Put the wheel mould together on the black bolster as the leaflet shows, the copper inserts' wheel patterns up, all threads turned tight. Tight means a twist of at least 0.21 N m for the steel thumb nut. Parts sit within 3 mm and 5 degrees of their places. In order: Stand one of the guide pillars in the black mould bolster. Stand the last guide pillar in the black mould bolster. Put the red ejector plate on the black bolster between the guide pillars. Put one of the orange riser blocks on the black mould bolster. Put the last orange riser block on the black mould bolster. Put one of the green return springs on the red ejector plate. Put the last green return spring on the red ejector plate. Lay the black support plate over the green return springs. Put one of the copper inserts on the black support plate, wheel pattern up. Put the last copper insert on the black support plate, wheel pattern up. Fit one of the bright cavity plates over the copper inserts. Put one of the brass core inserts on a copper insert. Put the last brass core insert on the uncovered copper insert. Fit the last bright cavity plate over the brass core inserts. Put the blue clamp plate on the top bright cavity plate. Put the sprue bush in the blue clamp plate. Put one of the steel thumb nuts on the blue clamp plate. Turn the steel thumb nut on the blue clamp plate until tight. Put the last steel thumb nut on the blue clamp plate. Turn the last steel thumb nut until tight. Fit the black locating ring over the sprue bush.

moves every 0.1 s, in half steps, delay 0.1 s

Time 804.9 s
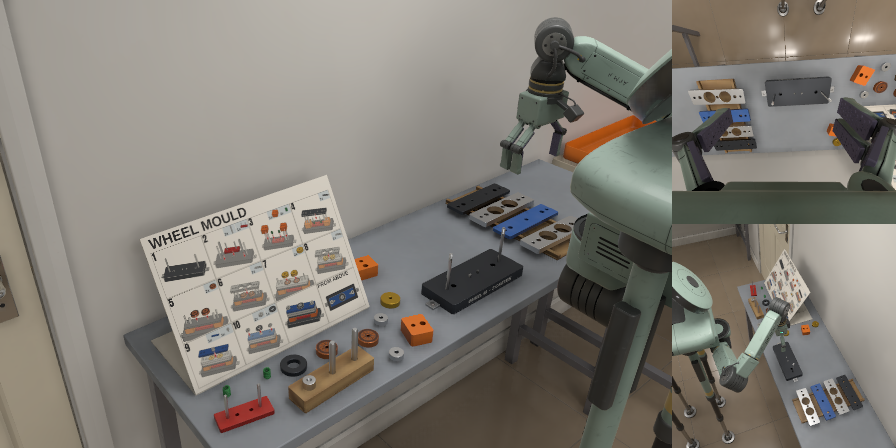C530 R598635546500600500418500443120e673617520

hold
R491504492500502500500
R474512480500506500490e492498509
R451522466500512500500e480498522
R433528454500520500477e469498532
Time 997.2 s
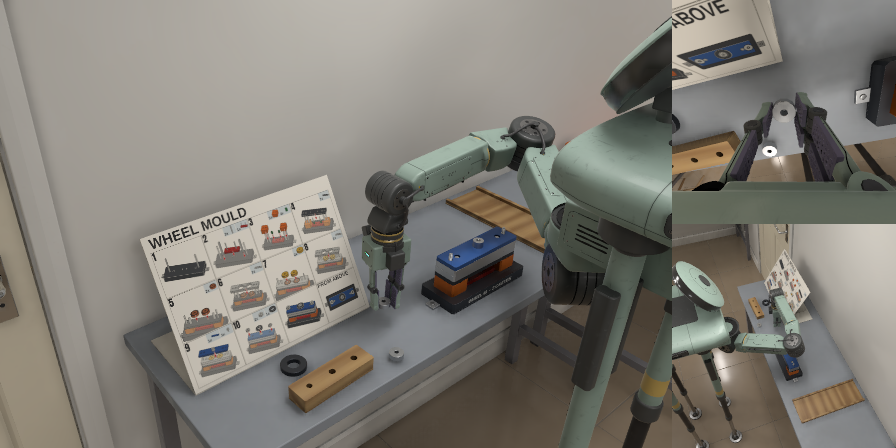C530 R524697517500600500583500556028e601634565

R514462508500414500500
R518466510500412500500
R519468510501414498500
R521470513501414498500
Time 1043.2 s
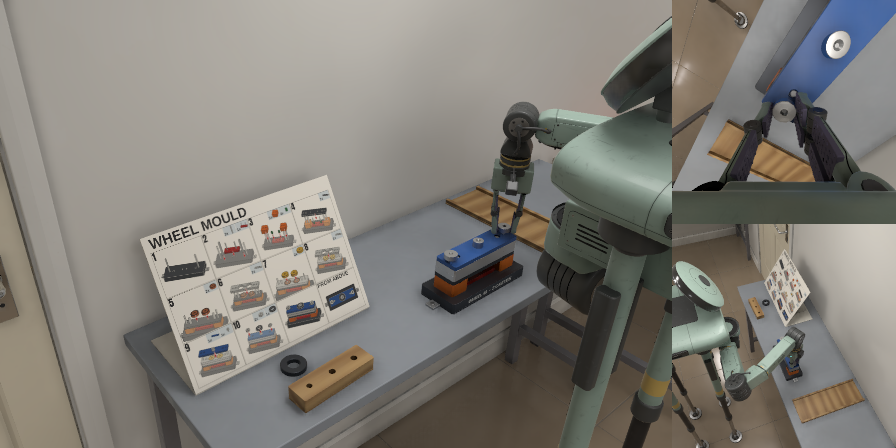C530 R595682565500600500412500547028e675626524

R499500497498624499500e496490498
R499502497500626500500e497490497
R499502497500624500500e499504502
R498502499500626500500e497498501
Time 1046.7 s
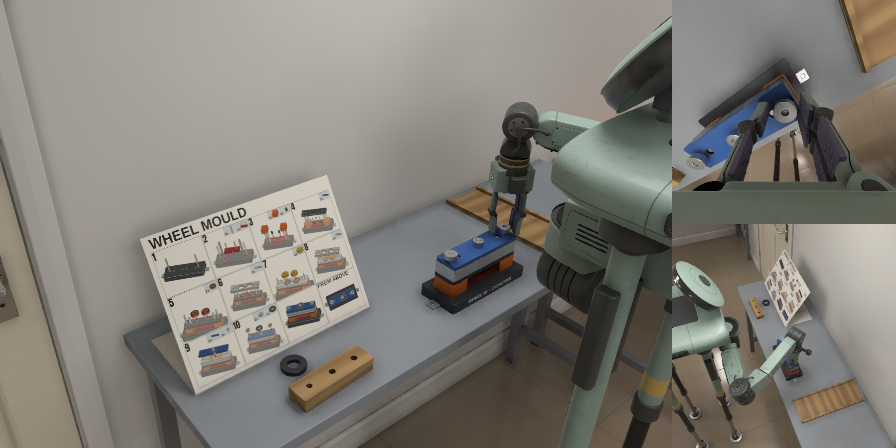C530 R594683565500600500595500530038e676636529

R500500500500376500500e498494499
R501500498500376500500e499506502
R503500499502378501500e500494496
R500500500500376500500e502504501
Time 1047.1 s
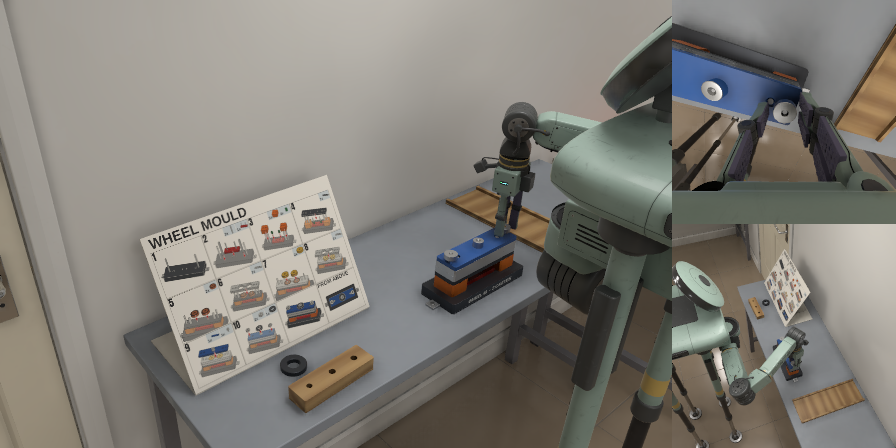C530 R594683565500600500537500593038e676636529

R500500500500376500500e501494498
R500500500500376500500e501508503
R502500501500376500500e501498498
R500500500500374500500e501498498
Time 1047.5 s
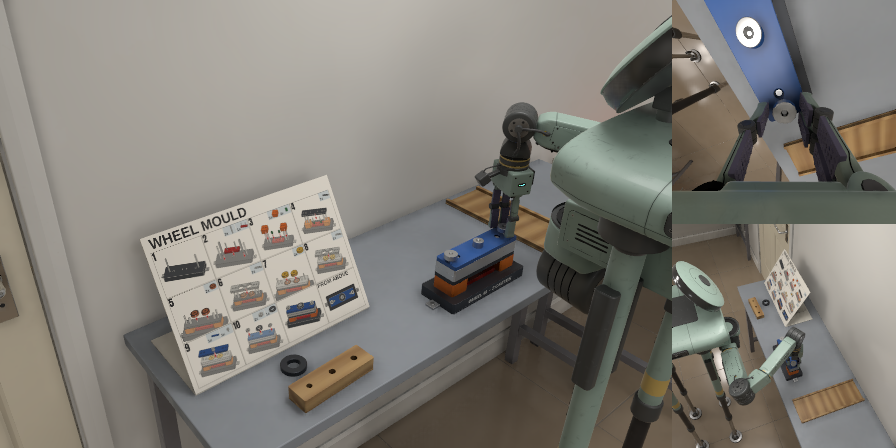C530 R595683565500600500450500587038e676637529

R502500501500378500500e500490496
R500500500500376500500e500500500
R501500503500376500500e500498500
R499500502500374500500e498504504
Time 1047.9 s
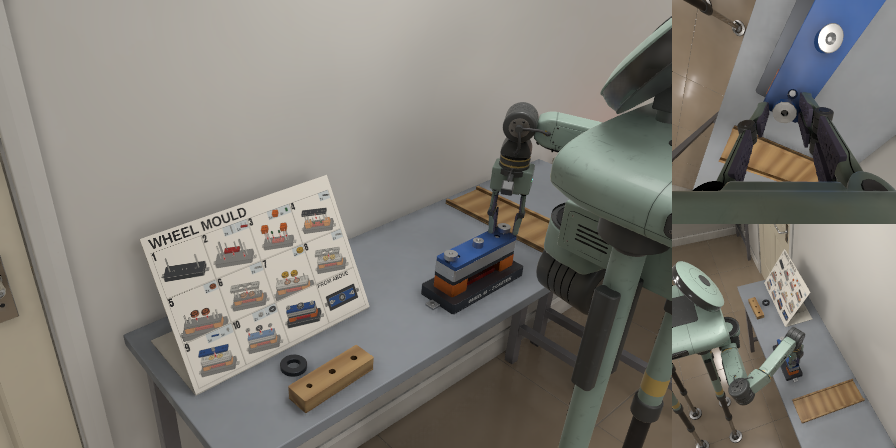C530 R595683565500600500404500528038e676636529

R500500500500374500500e500498500
R500500500500384500486
R500500500500426500500
R499500502500476500500e499504502
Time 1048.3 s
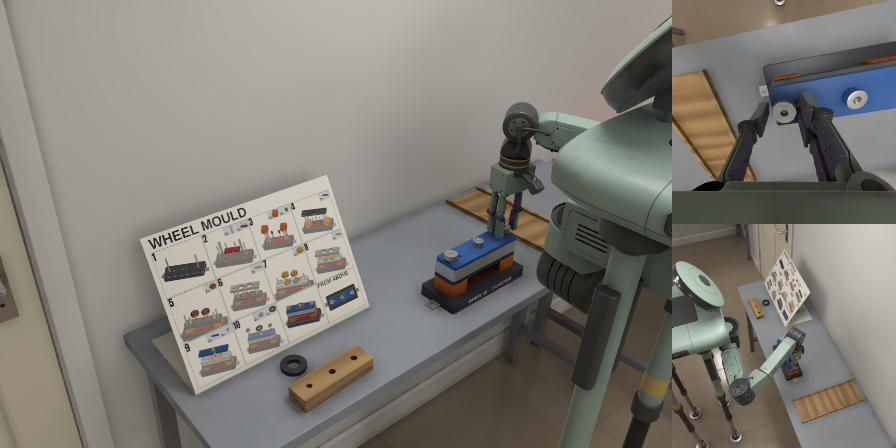C530 R595683565500600500422500437035e676639530

R500500500500542500500
R500500500500594500500
R500500500500622500500
R501500498501624498494e497442477
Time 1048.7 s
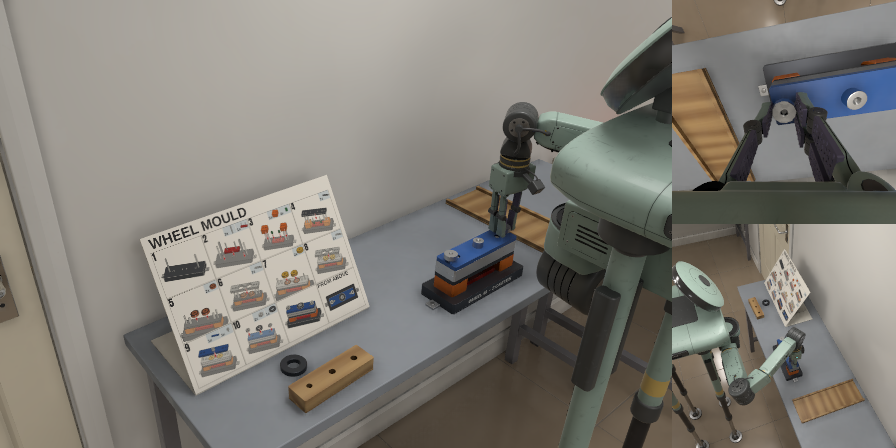C530 R595683565500600500404500471028e676632527

R501500498500624500500
R501500498500626500500e497470488
R501500498500626500500e498488495
R499500497500624500500e500500500
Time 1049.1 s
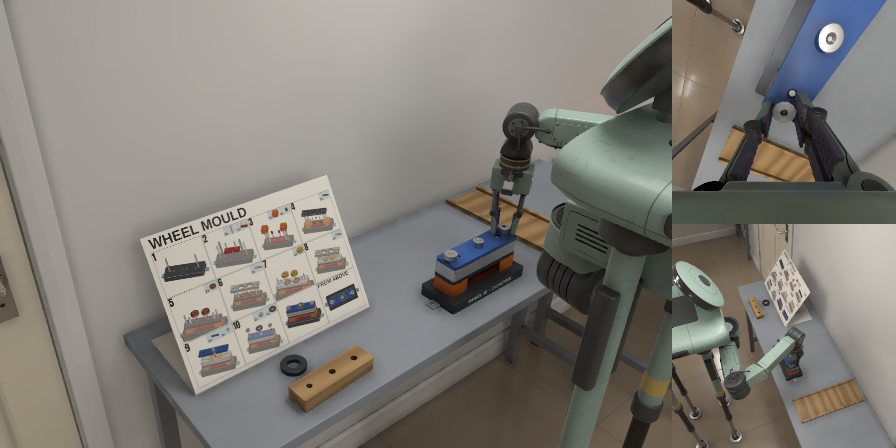C530 R595683565500600500417500556028e675625524

R499500497498626499500e499500502
R498500499498624499500e499500502
R498500499500624500500e498504504
R498500499500622500500e500498500
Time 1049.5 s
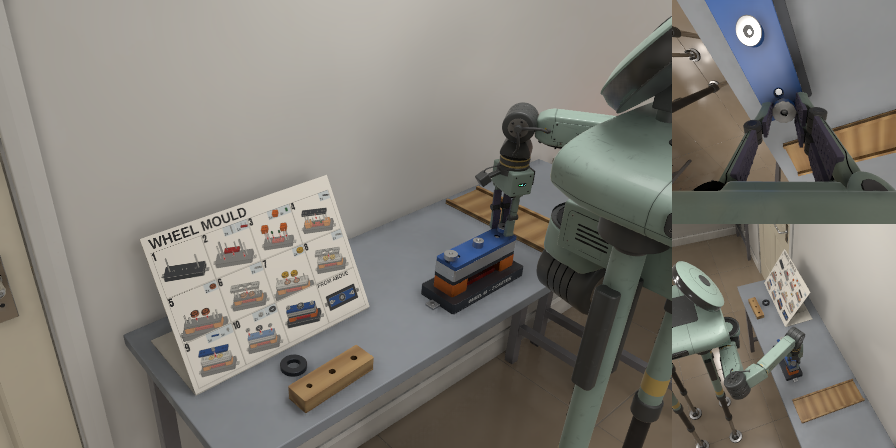C530 R595683565500600500482500598028e675625524

R498500499500624500500e501504503
R498500499500624500500e499500502
R498500499500624500500e499502502
R498500499500624500500e501504503
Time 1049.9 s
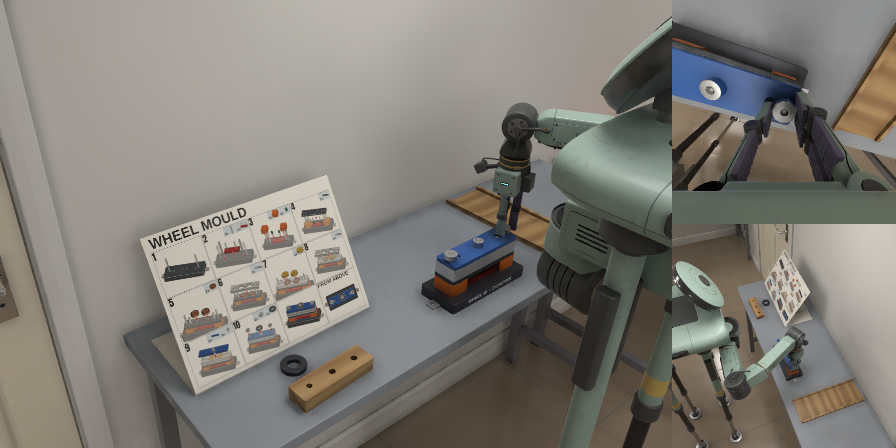C530 R595683565500600500573500569028e675625524

R498500499500626500500e500498500
R498500499500626500500e501504503
R497500501500626500500e499492497
R497500501500624500500e499500502
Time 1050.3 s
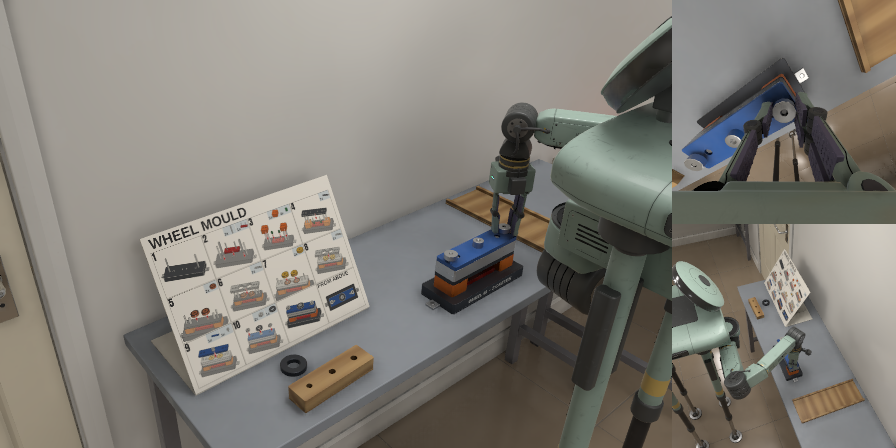C530 R595683565500600500600500497028e675625525

R497500501500624500500e498494499
R499500502500624500500e502502501
R499500502500626500500e499486493
R499500502500616500510e501498498
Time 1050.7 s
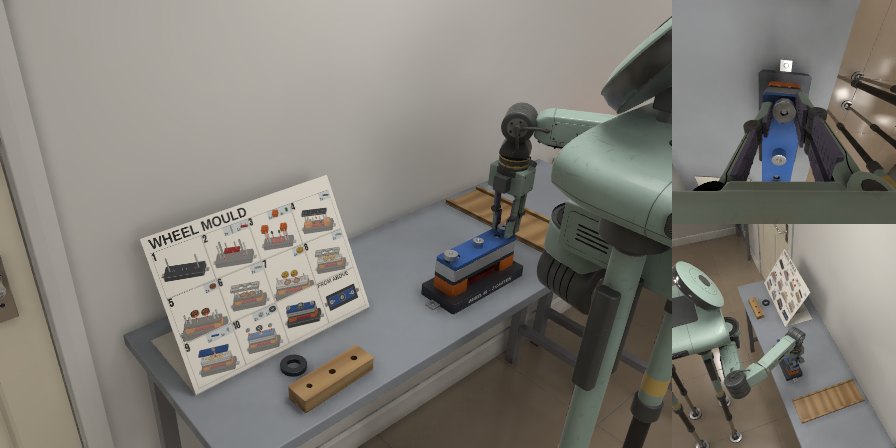C530 R595683565500600500552500414028e675624524

R499500502500578500500e501506503
R499500502500524500500
R500500500500456500500
R499500497502404501500
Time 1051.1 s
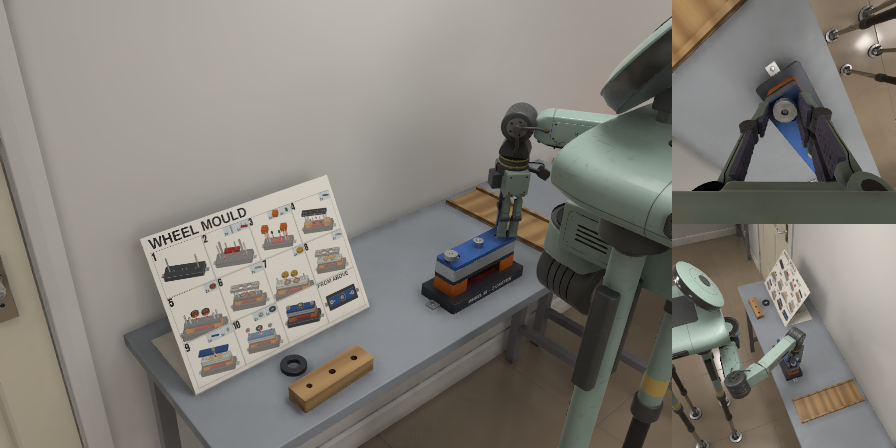C530 R594683566500600500514500401038e675626525

R498502499500382500500
R500502500500376500500e503556523
R500500500500376500500e502540516
R501500498500374500500e502518505
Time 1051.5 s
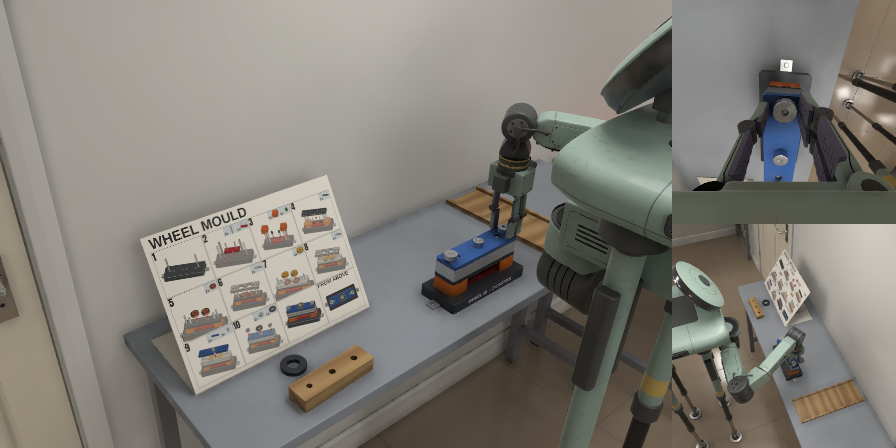C530 R594683566500600500583500444038e676636529

R501500498501378498500e499502502
R501500498500376500500e501498498
R500500500500374500500e500500500
R500500500500374500500e500500500
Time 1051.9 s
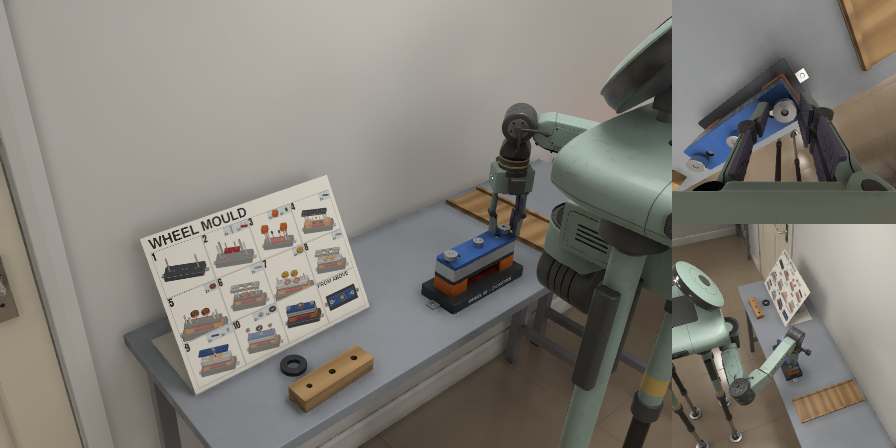C530 R594683565500600500596500530038e676636529

R500500500500376500500e500500500
R501500498500374500500e501500498
R501500498500374500500e501500498
R500500500500374500500e500500500
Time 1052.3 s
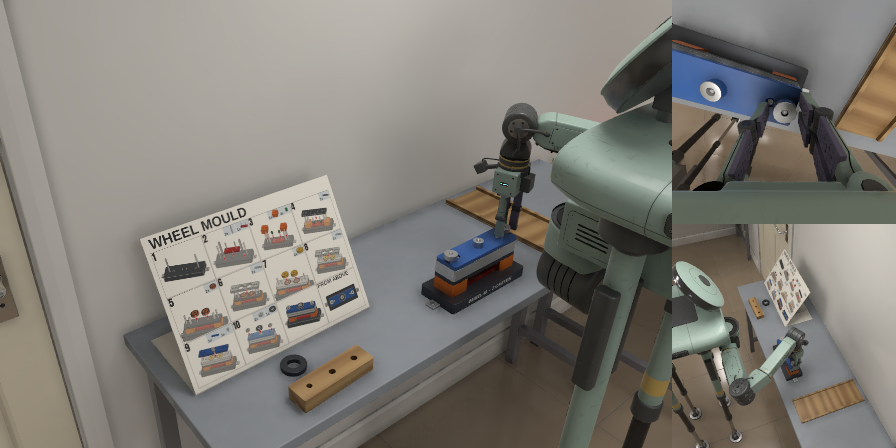C530 R594683565500600500547500588038e676636529

R502500501500374500500e500500500
R502500501500374500500e500500500
R500500500500376500500e500500500
R500500500500378500500e500500500
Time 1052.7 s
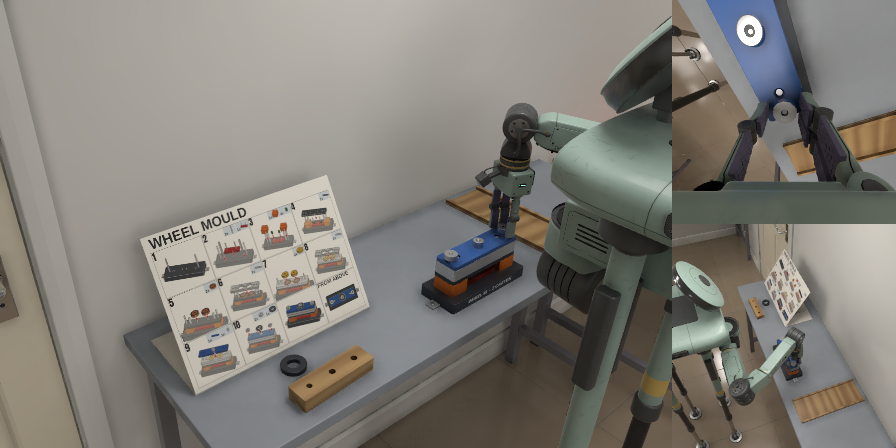C530 R595683565500600500451500587038e676636529

R500500500500376500500e500500500
R502500501500376500500e500500500
R500500500500376500500e500500500
R499500502500374500500e500500500
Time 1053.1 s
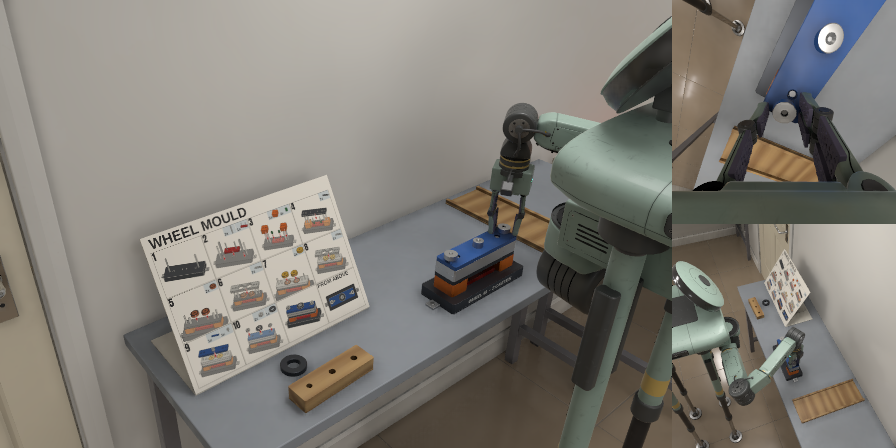C530 R595683565500600500401500516038e676636529

R499500502500376500500
R499500502500384500486
R500500500500424500500
hold
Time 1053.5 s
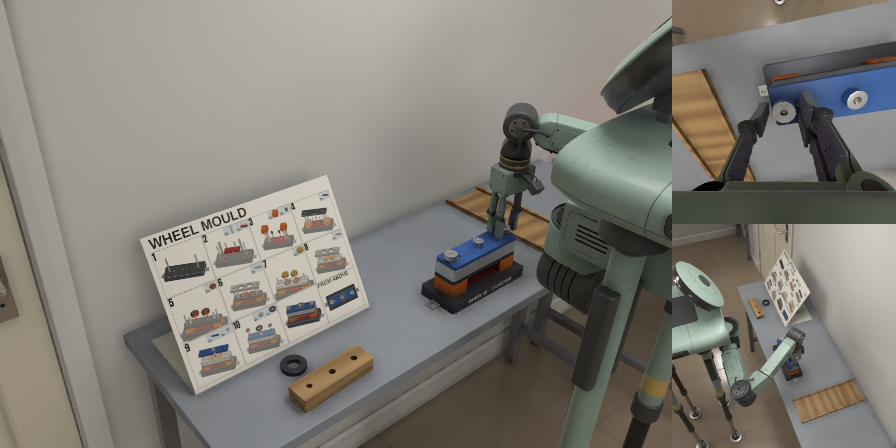C530 R595683565500600500417500444037e676641530

R500500500501494498500
hold
R500500500500500500500
R500500500500502500494
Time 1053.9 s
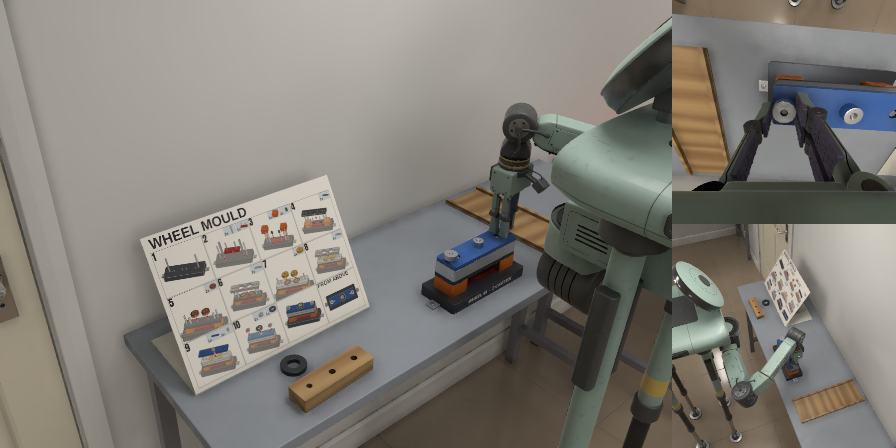C530 R595683565500600500426500432028e676642531

hold
hold
R500500500500550500500e502474490
R500500500500598500500
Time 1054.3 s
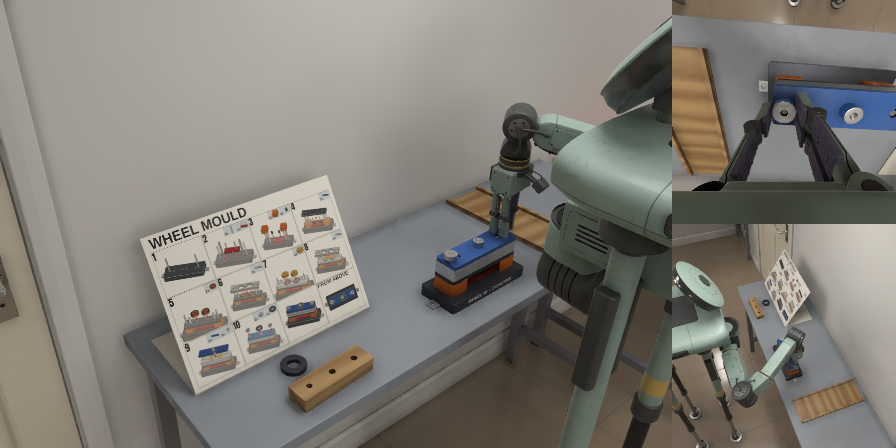C530 R595683565500600500419500442028e676640530

R500500500500624500500
R501500498500624500500
R501500498500622500500e497444477
R501500498500624500500
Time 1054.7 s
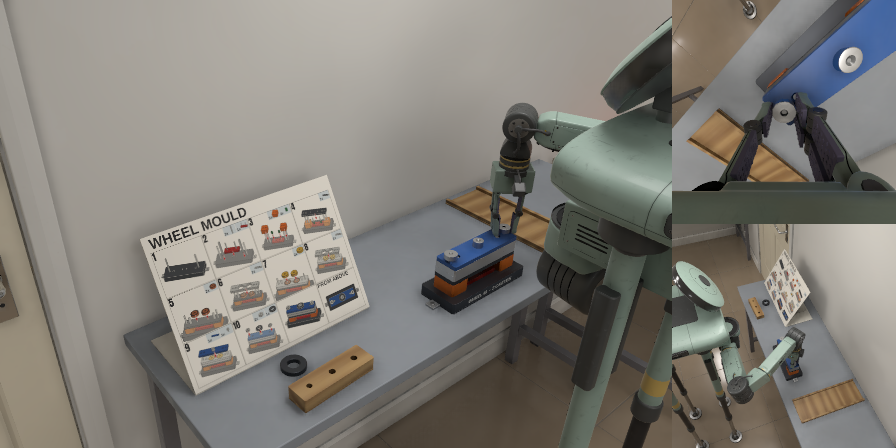C530 R595683565500600500403500526028e676630526

R501500498500626500500e495468487
R501500498500624500500e494482493
R499500497500626500500e498496499
R499500497500622500500e496492498
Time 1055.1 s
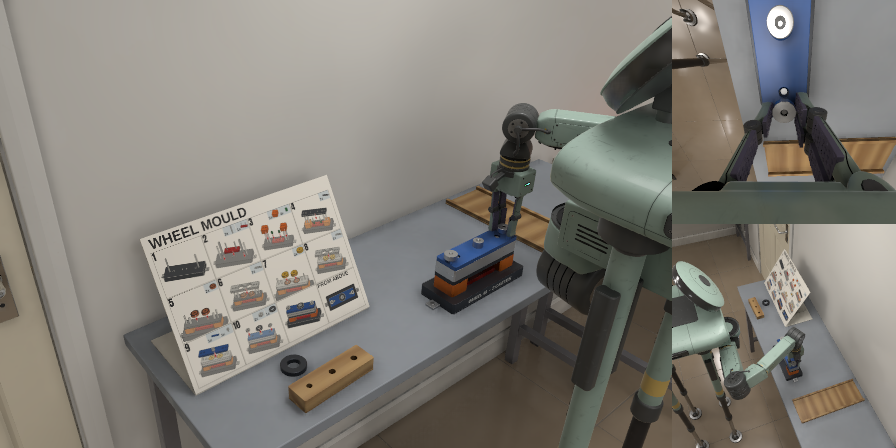C530 R595683565500600500450500587028e675625524

R499500497500624500500e499502502
R498500499500624500500e499500502
R498500499500626500500e501504503
R498500499500626500500e501506503
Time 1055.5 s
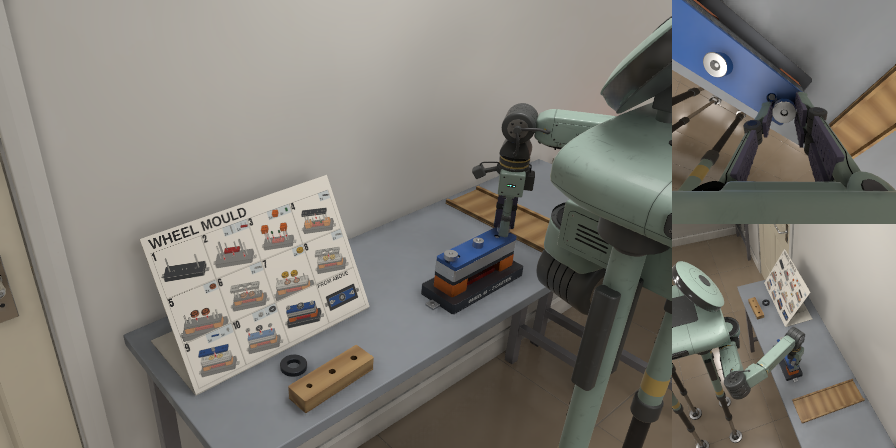C530 R595683565500600500546500589028e675624524

R498500499499626502500e500500500
R498500499499626502500e502504501
R498500499500624500500e500498500
R498500499500624500500e501506503
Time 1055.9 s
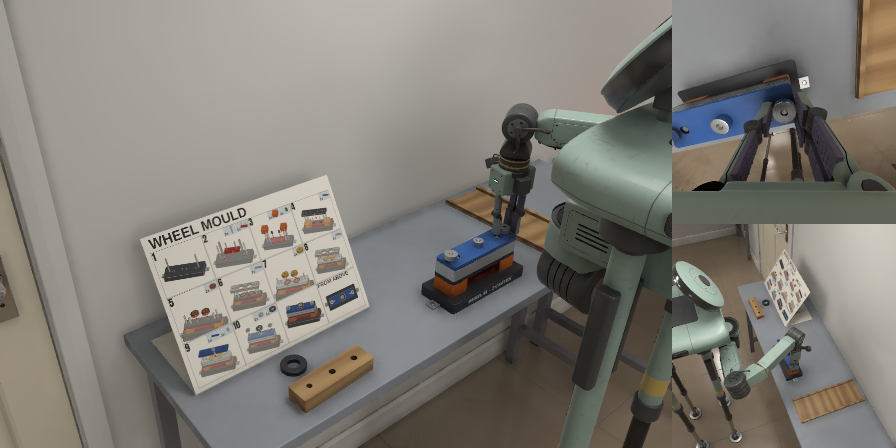C530 R595683565500600500598500520028e675625524

R498500499500626500500e501504503
R497500501499624502500e499502502
R497500501499624502500e501506503
R499500502500624500500e500498500
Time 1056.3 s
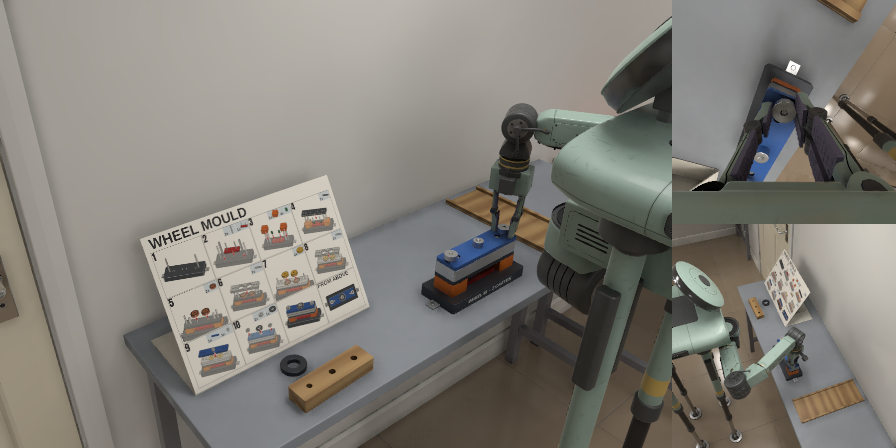C530 R595683565500600500576500435028e675625524

R499500502500624500500e500500500
R500500500500618500510e499494497
R499500502500576500500
R499500502500522500500
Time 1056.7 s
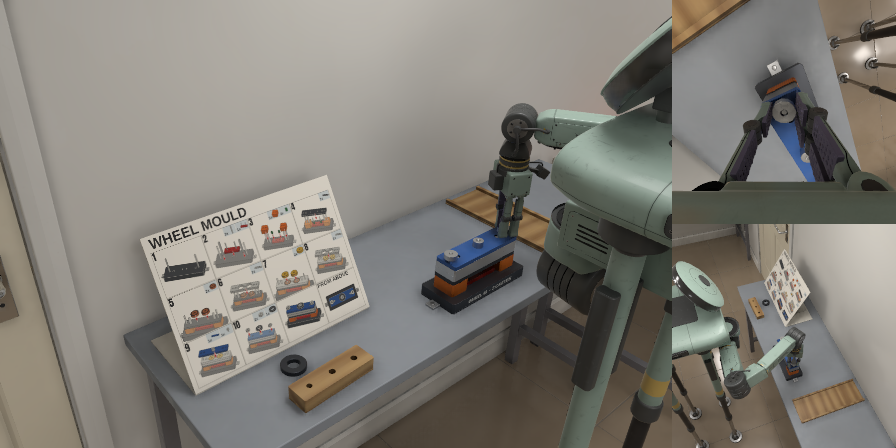C530 R595683566500600500511500401034e675624524

R498500499500456500500
R498500499500406500500
R500500500500380500500
R500500500500378500500e507556520
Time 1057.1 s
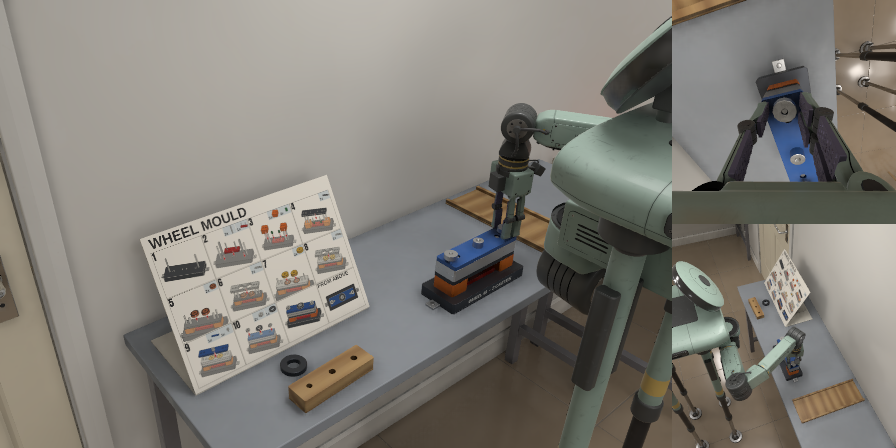C530 R594683566500600500560500420038e675630527

R501502498500376500500
R498502499500374500500e501522509
R500500500500374500500
R501498498500374500500e501496498
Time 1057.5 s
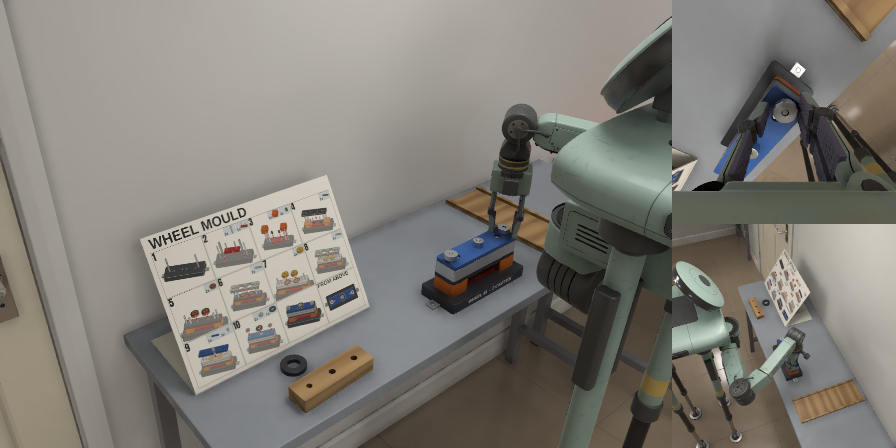C530 R594683565500600500600500497038e676637529

R501500498500376500500e500502500
R500500500500376500500e499490497
R500502500500374500500e499506502
R502500501500378500500e502494496
